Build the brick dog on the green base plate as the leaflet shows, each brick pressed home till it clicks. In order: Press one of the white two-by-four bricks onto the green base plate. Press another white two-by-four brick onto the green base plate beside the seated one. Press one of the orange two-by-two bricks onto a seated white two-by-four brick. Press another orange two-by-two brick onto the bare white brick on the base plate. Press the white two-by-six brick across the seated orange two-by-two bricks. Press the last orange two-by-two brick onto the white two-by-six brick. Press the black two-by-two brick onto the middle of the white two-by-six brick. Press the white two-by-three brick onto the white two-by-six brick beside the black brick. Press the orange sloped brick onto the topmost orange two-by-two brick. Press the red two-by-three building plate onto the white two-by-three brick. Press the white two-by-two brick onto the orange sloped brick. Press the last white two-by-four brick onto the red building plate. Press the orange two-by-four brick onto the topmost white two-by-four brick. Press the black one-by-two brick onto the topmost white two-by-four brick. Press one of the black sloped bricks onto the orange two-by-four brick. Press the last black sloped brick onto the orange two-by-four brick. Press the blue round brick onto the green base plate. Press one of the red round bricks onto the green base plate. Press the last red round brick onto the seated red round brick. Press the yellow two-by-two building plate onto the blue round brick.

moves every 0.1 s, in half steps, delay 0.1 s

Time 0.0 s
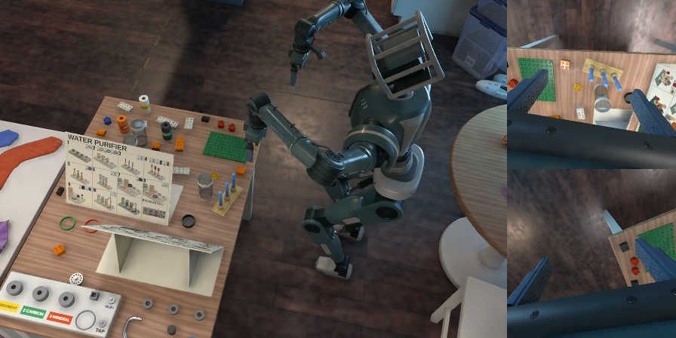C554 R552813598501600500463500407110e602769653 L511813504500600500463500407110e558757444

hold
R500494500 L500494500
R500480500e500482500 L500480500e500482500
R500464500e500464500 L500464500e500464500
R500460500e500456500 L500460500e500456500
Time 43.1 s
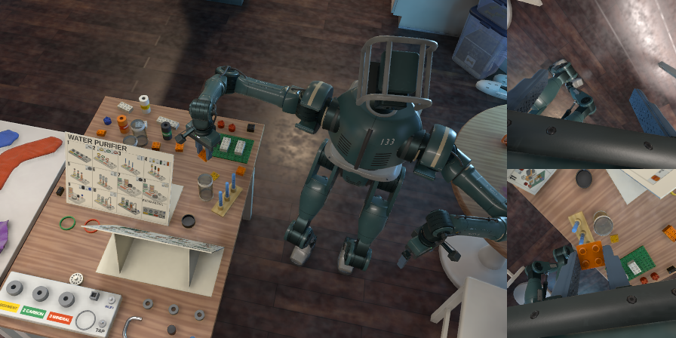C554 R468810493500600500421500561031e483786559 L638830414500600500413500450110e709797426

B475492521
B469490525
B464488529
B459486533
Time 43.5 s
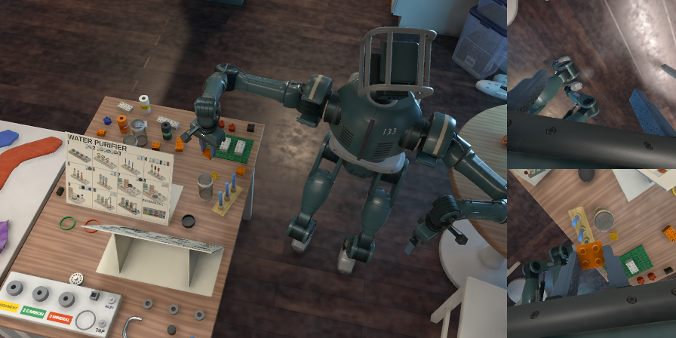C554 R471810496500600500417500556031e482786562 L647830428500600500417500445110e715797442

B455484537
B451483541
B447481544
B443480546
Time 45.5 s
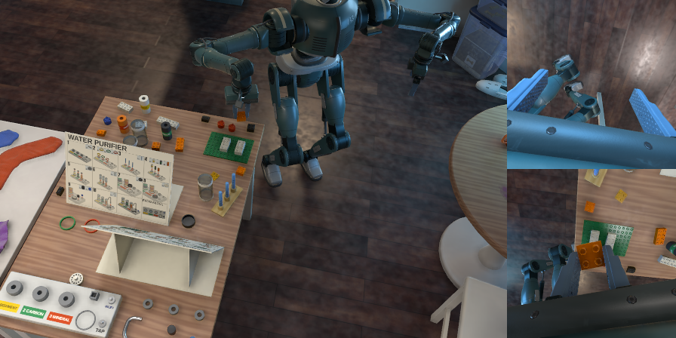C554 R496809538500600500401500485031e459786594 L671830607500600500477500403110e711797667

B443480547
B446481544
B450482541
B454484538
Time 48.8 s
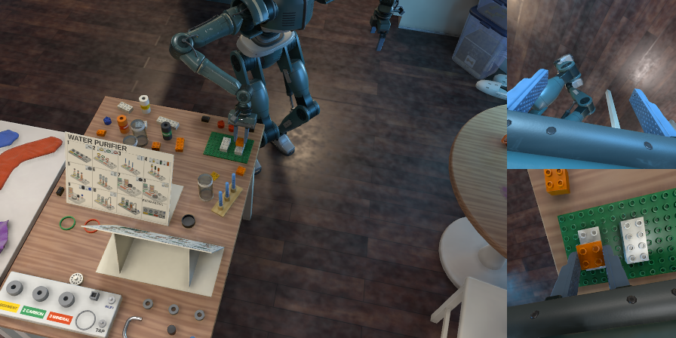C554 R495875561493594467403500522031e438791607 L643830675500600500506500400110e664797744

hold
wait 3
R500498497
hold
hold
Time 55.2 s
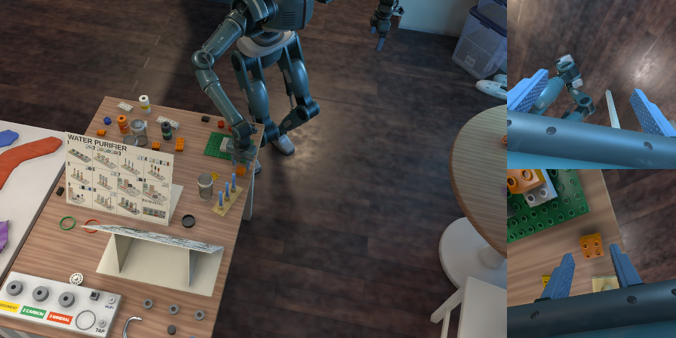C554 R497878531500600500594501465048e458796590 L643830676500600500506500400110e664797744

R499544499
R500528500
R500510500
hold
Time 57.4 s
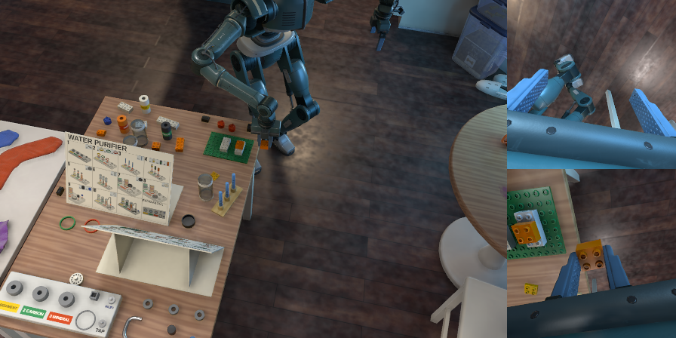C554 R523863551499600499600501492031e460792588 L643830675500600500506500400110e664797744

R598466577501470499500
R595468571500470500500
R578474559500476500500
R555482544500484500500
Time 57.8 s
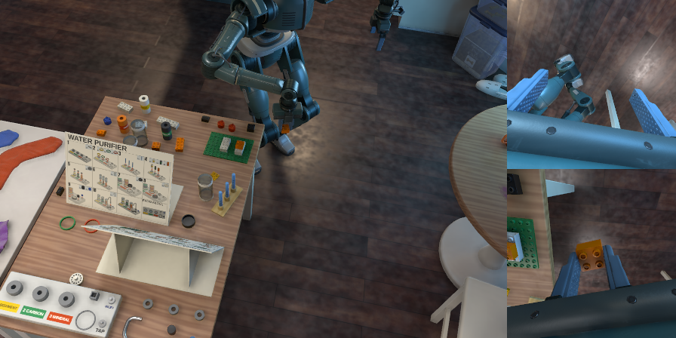C554 R544855566500600499599500514031e471791583 L643830675500600500506500400110e664797744

R528490523501492499500
hold
R500500500
hold
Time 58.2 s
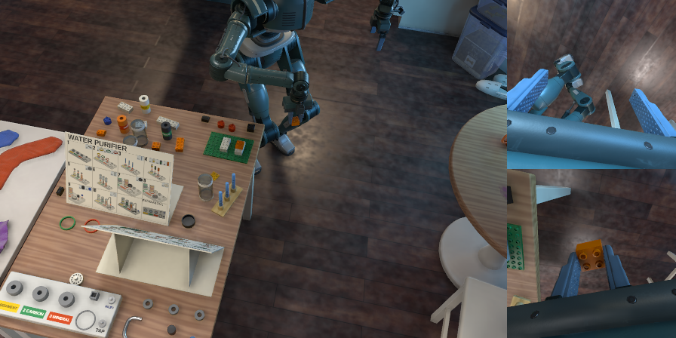C554 R551853572500600499598500521031e477791581 L643830675500600500506500400110e664797744

hold
B501498494
B503495485
B504491473
B505487462
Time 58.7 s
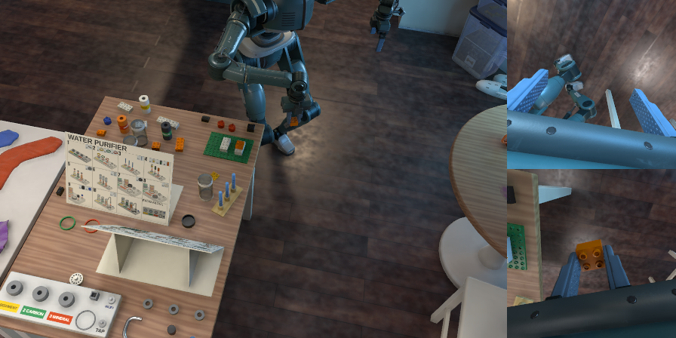C554 R548853571500600499598500519031e474791581 L643830673500600500505500400110e664797741

B506483452
B508480444
B509478435
B510476429
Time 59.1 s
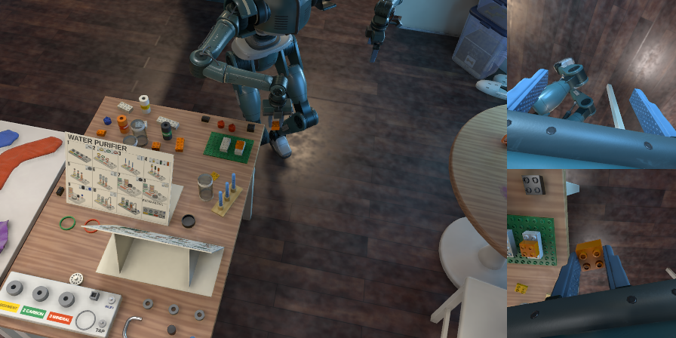C554 R527853564500600499600500506031e455791585 L634830653500600500491500400110e664797718

B510473424
R500500500 B510472420
B510472419
B510472418
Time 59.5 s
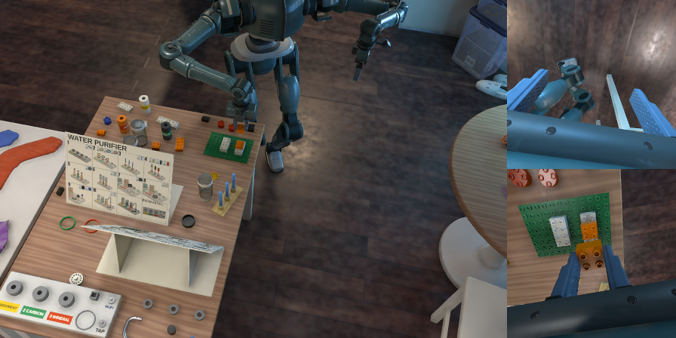C554 R491853559500600499599500484031e425791595 L615830622500600501470500405110e658797679

B510472419
B510473422
B510474427
B509477434
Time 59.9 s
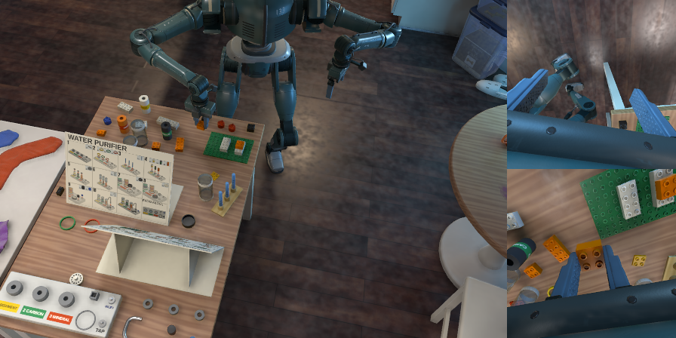C554 R452853564500600499592500461031e397791614 L587830596500600501448501414110e643797641

B508479440
B507482448
B506486458
B504490469
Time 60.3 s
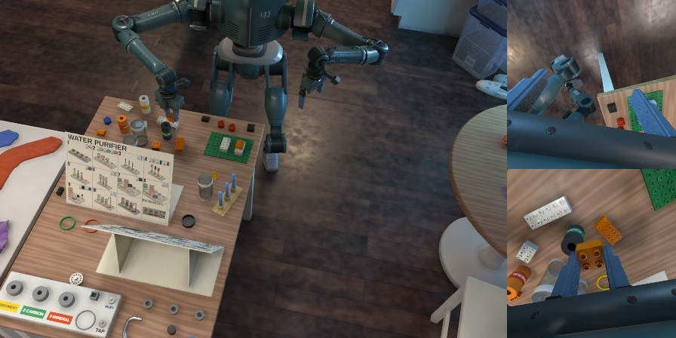C554 R424853573500600499584500446031e378791632 L562830580500600500434501425110e625797614

B503493480
hold
hold
hold
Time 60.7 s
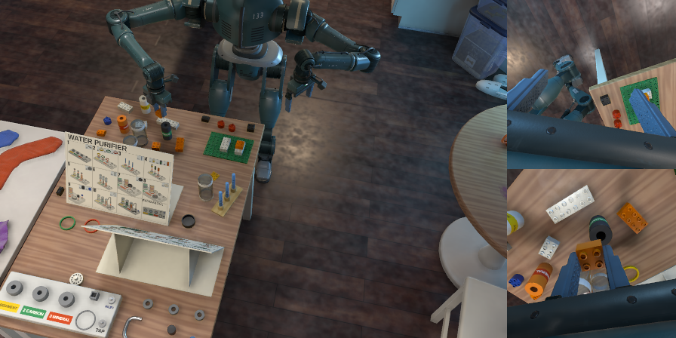C554 R414853577500600499580500440031e372791639 L552830576500600500429501430110e618797606

hold
hold
R520506496500496500500
R545510492500492500500
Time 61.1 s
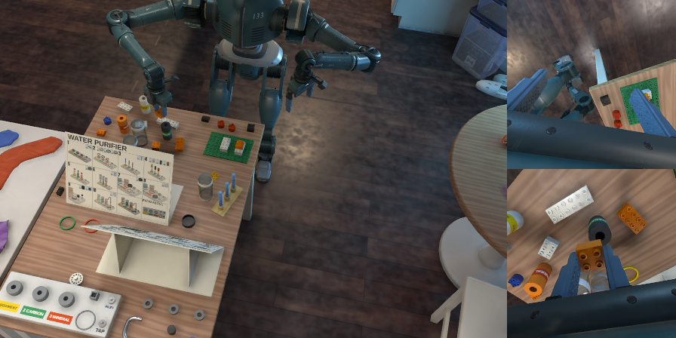C554 R414853577500600499580500440031e372791639 L553830576500600500429500429110e618797606

R574518486500488500500
R595524481500484500500
R611528478500480500500
R615528477500478500500
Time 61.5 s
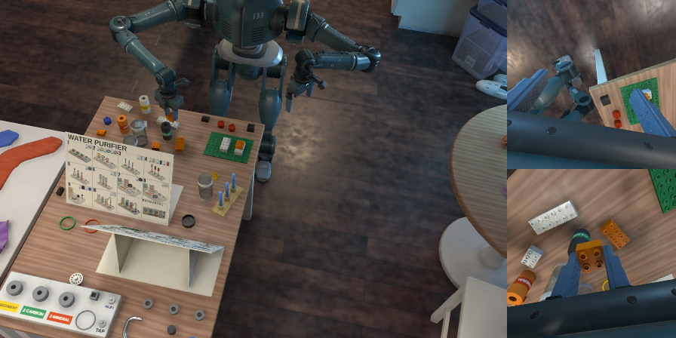C554 R428856574500600499585500447031e378793629 L553830576500600500429500429110e618797606

R616528478500480500500
R616530478500480500500e578512428
R616530478500480500500
R615530477500478500500
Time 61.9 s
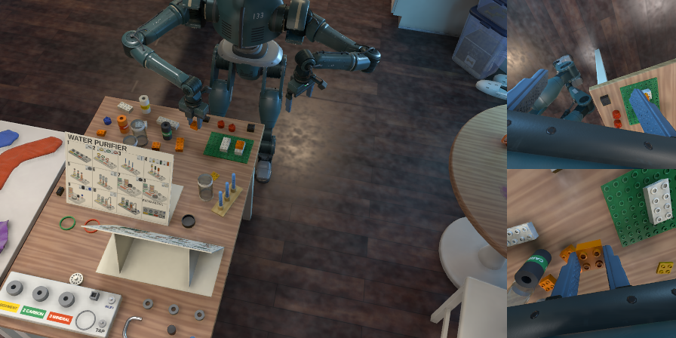C554 R452863569499600500592501461031e393797613 L553830576500600500429500429110e618797606

R612534477500480497500
R601538480499482499500
R569542486499488499500
R536542492499494499500
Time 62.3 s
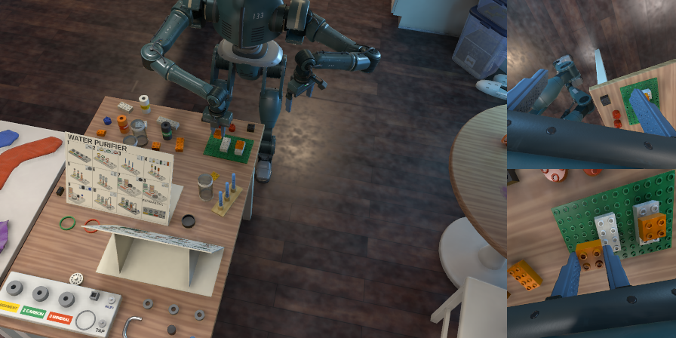C554 R476870565500600500597500474031e412801602 L553830576500600500429500429110e618797606

R511528497
R501510499500498500500
R500500500
hold
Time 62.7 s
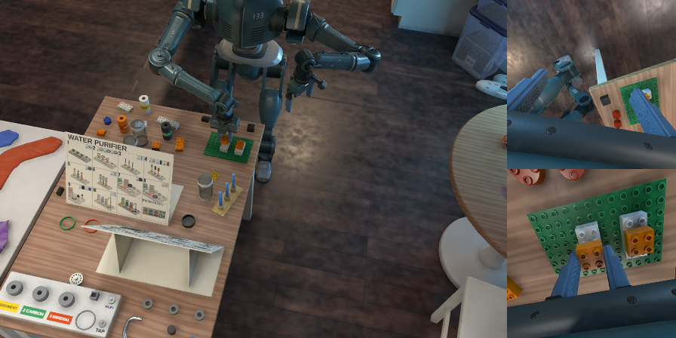C554 R480876564500600500597500477031e417805600 L553830576500600500429500429110e618797606

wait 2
R500504500
R500508497
R499510499
R500510500
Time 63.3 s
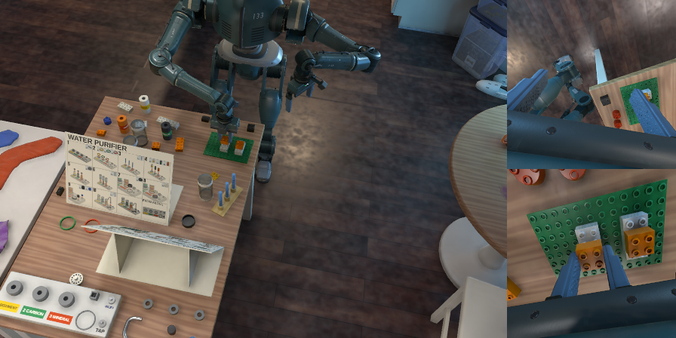C554 R480877564500600500597500478031e417805600 L553830576500600500429500429110e618797606

R500510500
R500510500
R500510500
R500514500
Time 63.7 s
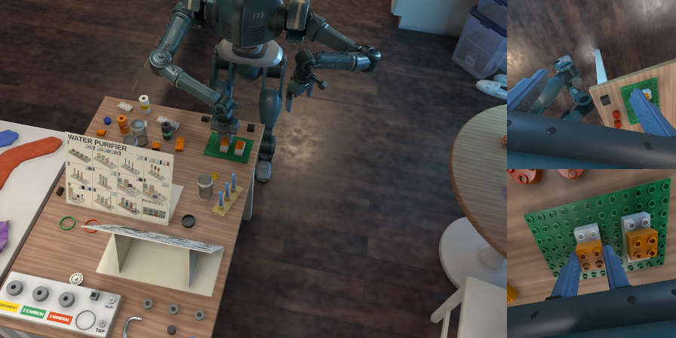C554 R480878563500600500597500478031e418806600 L553830576500600500429500429110e618797606

R499518501
R499520501
R499518501
hold
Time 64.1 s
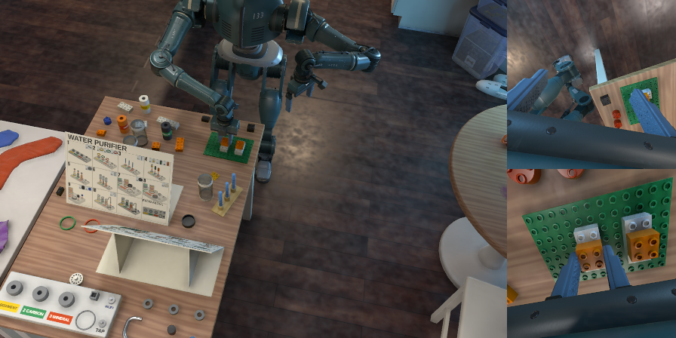C554 R480879563500600500597500478031e418807600 L553830576500600500429500429110e618797606

hold
R499510501501500501511
R499506501
R500502500
hold
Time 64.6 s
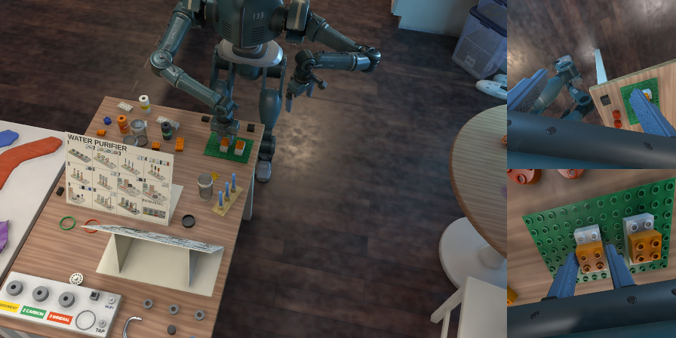C554 R480880564499600501597501478041e418807600 L553830576500600500429500429110e618797606

hold
hold
hold
hold
R499478501500500500506
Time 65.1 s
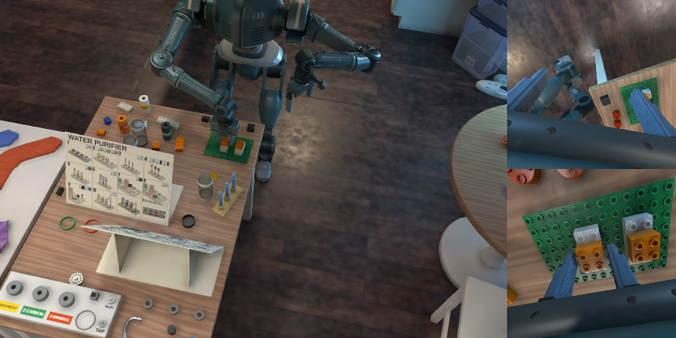C554 R480880564500600501597501478042e418807600 L553830576500600500429500429110e618797606

R496454504501504499500
R480436525500522497500
R459436552500542500500
R440454573500558500500
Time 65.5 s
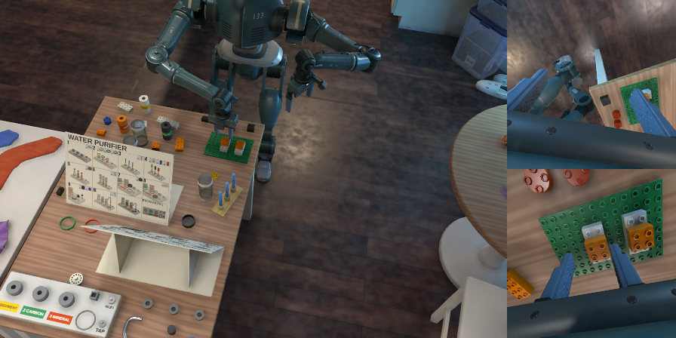C554 R478870567501600500595500468048e414803601 L553830576500600500429500429110e618797606

R432476582500566500500
R425490583501572499500
R421494577501574499500
R413496564503576500500
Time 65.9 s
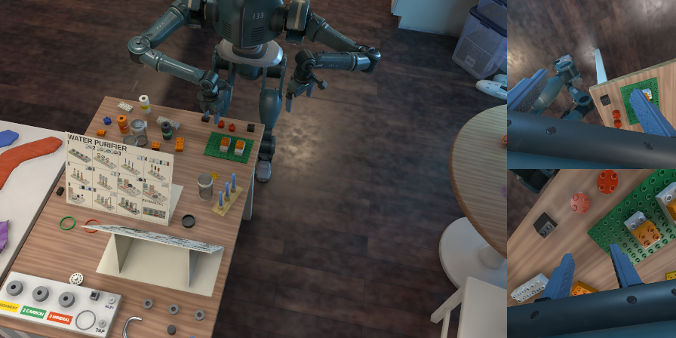C554 R463864583501600500569499428048e397800610 L553830576500600500429500429110e618797606

R405496552501576501500
R399496535501574501500
R393496520500574500500
R390498506501572499500
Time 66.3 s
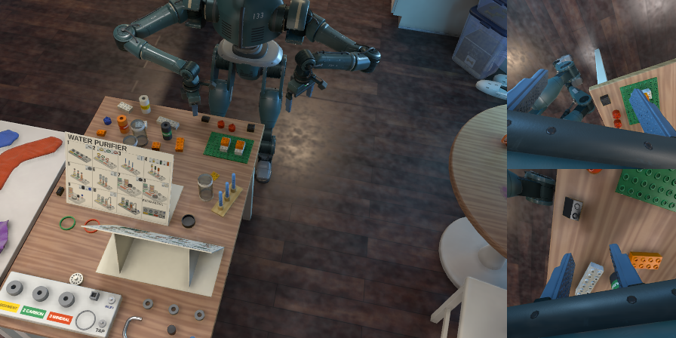C554 R443863593500600500521500402048e380799627 L553830576500600500429500429110e618797606

R391504499501570499500
R396524496500564500500
R411546498500556500500e480502555
R446558497500534500500e493504523
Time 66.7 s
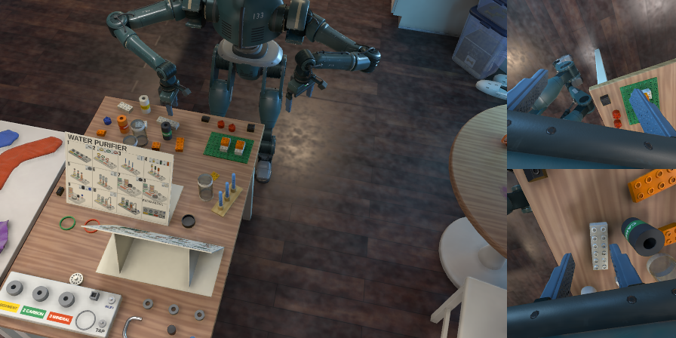C554 R421866593501600499472500404048e370798645 L553830576500600500429500429110e618797606

R480556498e501512501
R499536499
hold
R500502500
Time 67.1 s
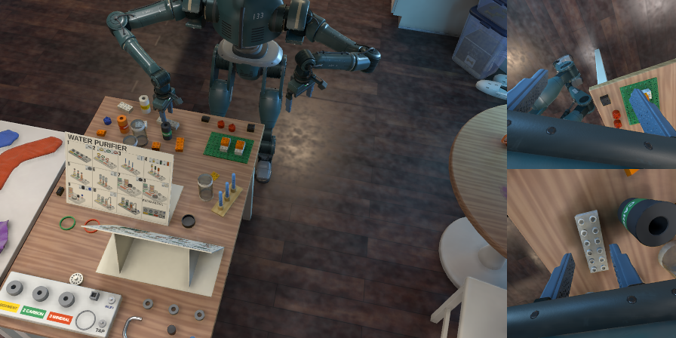C554 R416876593501600500463500407048e369800648 L553830576500600500429500429110e618797606

hold
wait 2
R497516497501500501500
R496534496
R496546496
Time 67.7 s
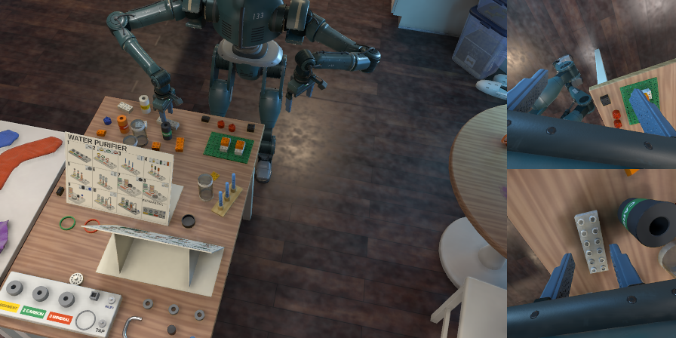C554 R416876593500600499463500407048e369800648 L553830576500600500429500429110e618797606

R499544499
R500528500
hold
R500500500499500501500
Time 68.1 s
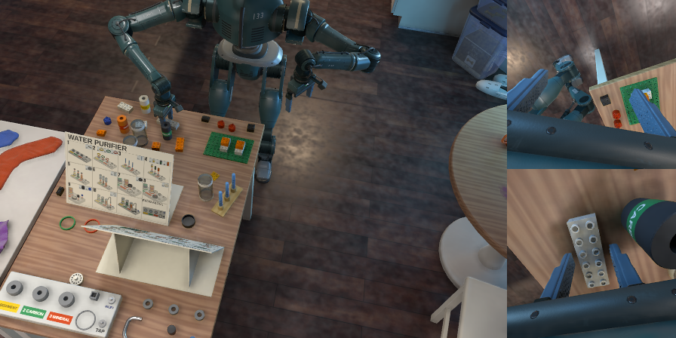C554 R416885593500600500463500407048e371804646 L553830576500600500429500429110e618797606

hold
hold
R500500500500500500460
R500500500500500500460
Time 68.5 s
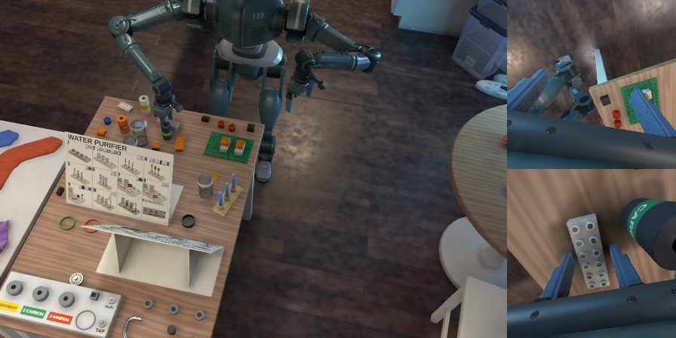C554 R416885593499600500463500407048e371804646 L553830576500600500429500429110e618797606

R500500500500500500460
R500500500500500500464
hold
hold
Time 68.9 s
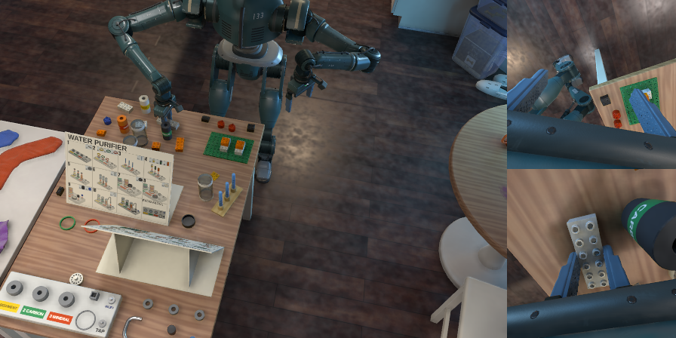C554 R416885593499600500463500407031e371804646 L553830576500600500429500429110e618797606

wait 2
R501476499
R508450500
R541434499500498500500
R581434503501496499500
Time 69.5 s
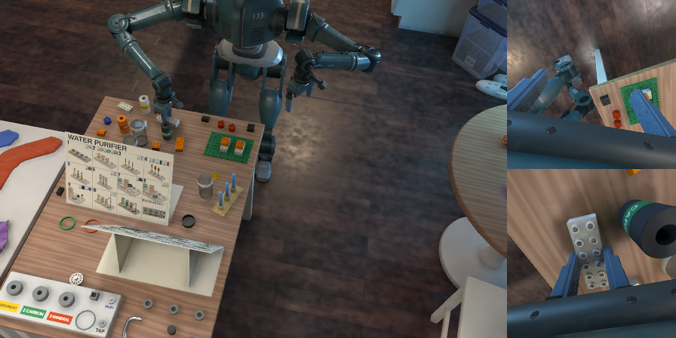C554 R417879593499600500463499407031e370802647 L553830576500600500429500429110e618797606

R612450501501494499500
R625472502501494501500e550508408
R633486493501492501500e568512394
R632488481500492500500e581512395
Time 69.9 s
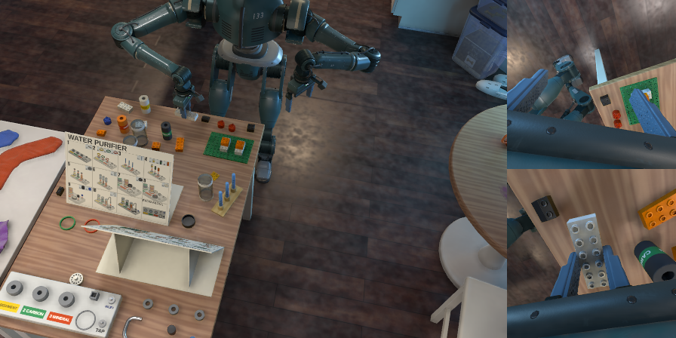C554 R440870593499600500467500406031e376802634 L553830576500600500429500429110e618797606

R628490462500492497500e591512401
R620490444499492499500
R609490426500494500500
R601490414500494500500
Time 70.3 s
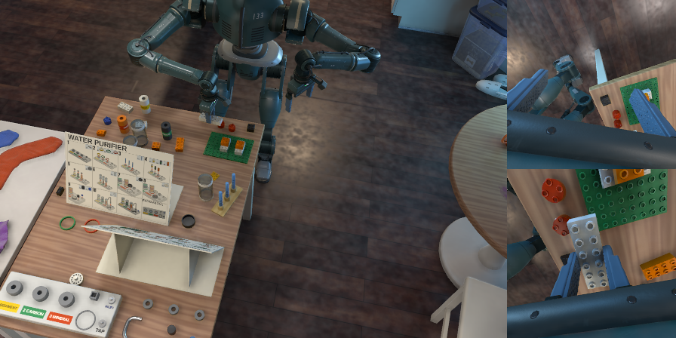C554 R467867583499600500473500404031e395804612 L553830576500600500429500429110e618797606

R594494407499492499500
R586500410497492497500
R560518433
R535532458499498499500
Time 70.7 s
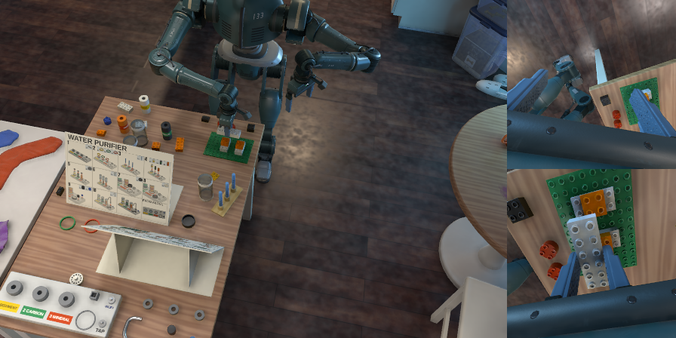C554 R486867565500600501477501403031e418805600 L553830576500600500429500429110e618797606

R512528481
hold
hold
hold
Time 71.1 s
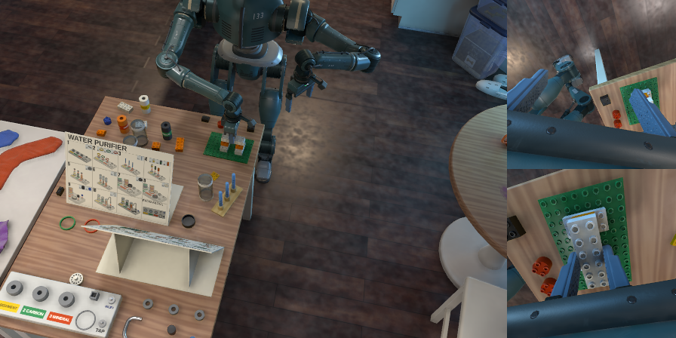C554 R488871561500600501478501403031e424807599 L553830576500600500429500429110e618797606

R497504500
R496508502499498501500
R496510502
R500508500500500500500
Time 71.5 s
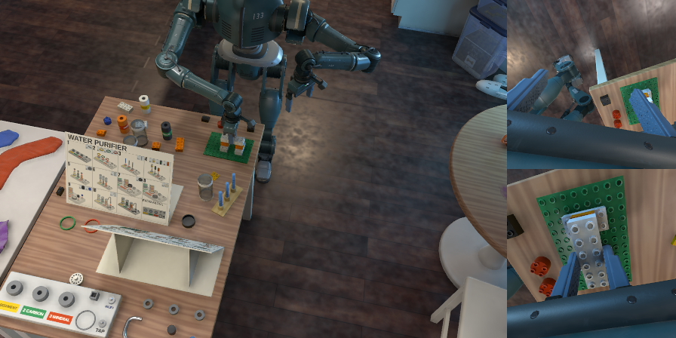C554 R488872562500600500478500402031e424807599 L553830576500600500429500429110e618797606

R500508500
R500508500
R500512500
R499518501
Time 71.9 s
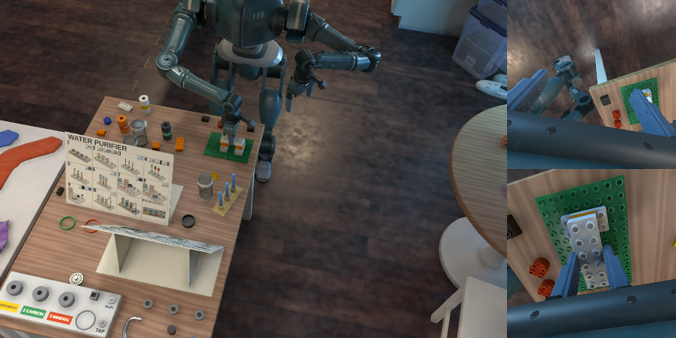C554 R488873562500600500478500402031e424808599 L553830576500600500429500429110e618797606

R499524501
R499528501
R499534501
R499538501
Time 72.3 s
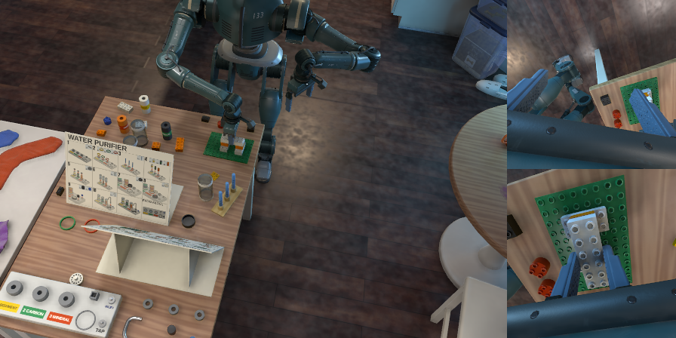C554 R488873562500600500478500402031e424808599 L553830576500600500429500429110e618797606

R499540501
hold
hold
R497518503
R499502504
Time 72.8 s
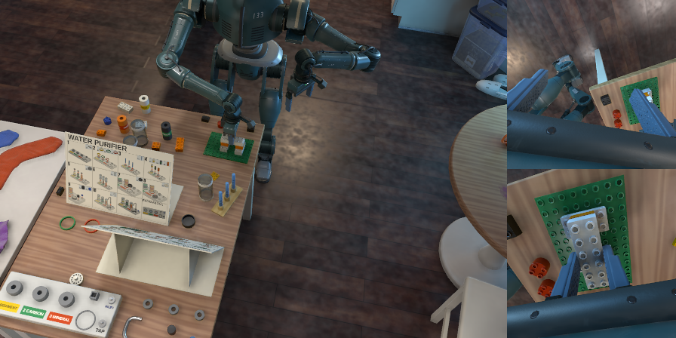C554 R488873562500600500478500402031e424808599 L553830576500600500429500429110e618797606

R500496503
hold
hold
R500500500
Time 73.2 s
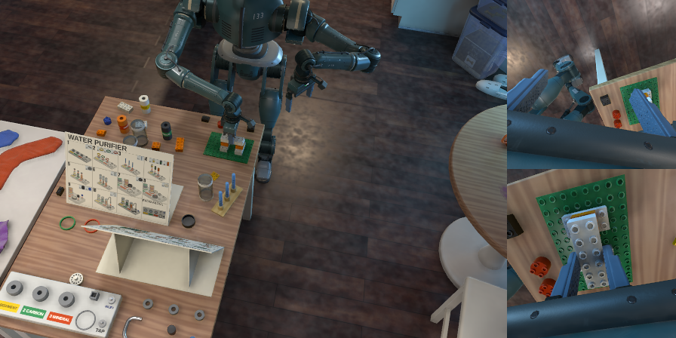C554 R488873562500600500478500402031e424807599 L553830576500600500429500429110e618797606

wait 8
R501502501
R501506501
R500510500
R500512500
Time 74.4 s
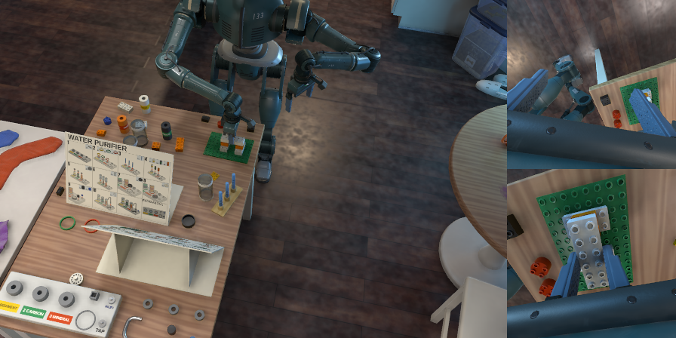C554 R488873562500600500478500402031e424808599 L553830576500600500429500429110e618797606

R500518500
R500522500
R500528500
R499534501
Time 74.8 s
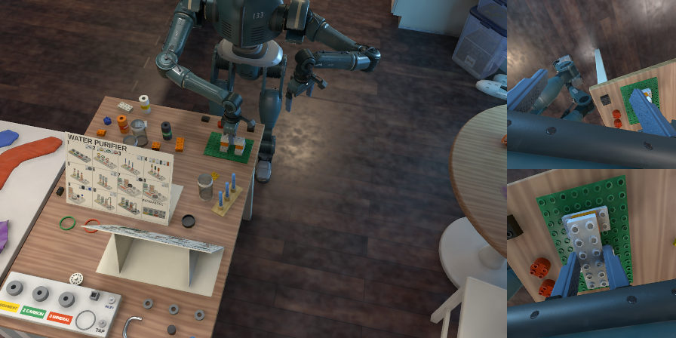C554 R488873562500600499478499402031e424808599 L553830576500600500429500429110e618797606

R499538501
hold
hold
R499518501
R499502501
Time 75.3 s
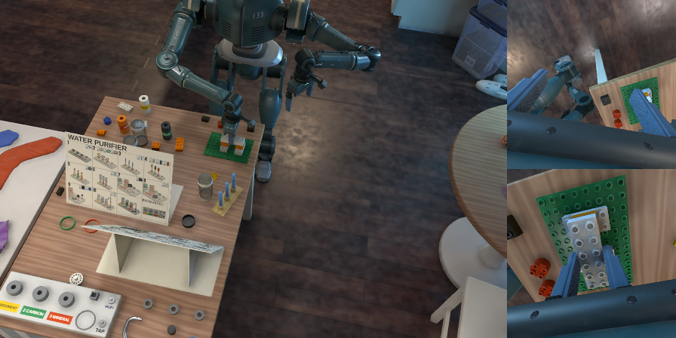C554 R488873562500600499478499402031e424808599 L553830576500600500429500429110e618797606

R499498501
hold
hold
hold
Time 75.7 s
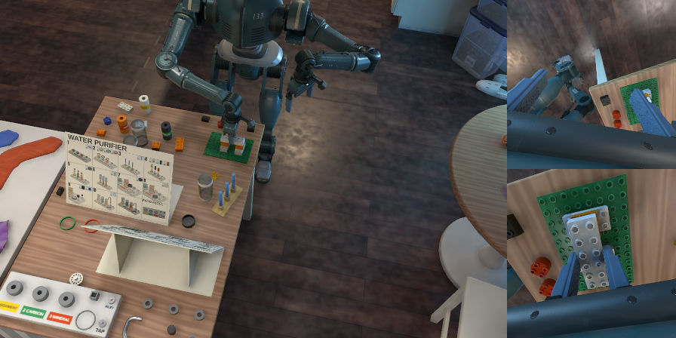C554 R488873562500600500478500402031e424808599 L553830576500600500429500429110e618797606

R500496497
R501494496501500499500
hold
hold
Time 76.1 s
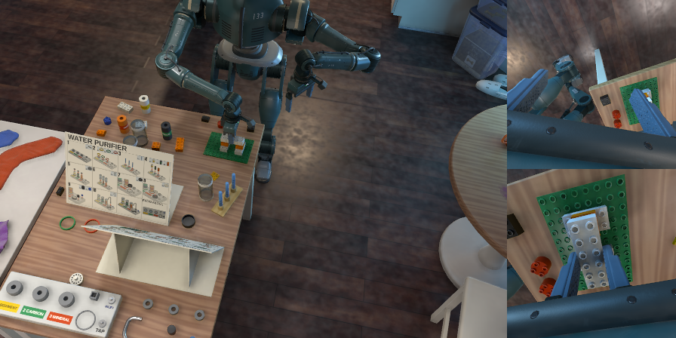C554 R488872562500600501478501402031e424807599 L553830576500600500429500429110e618797606

hold
R500502500
hold
R500504500
R500504500
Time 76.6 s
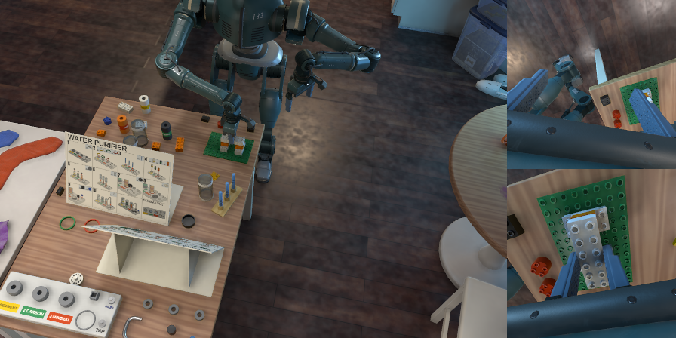C554 R488872562501600501478501402031e424807599 L553830576500600500429500429110e618797606

R500506500
R500508500
R500512500
R499514501
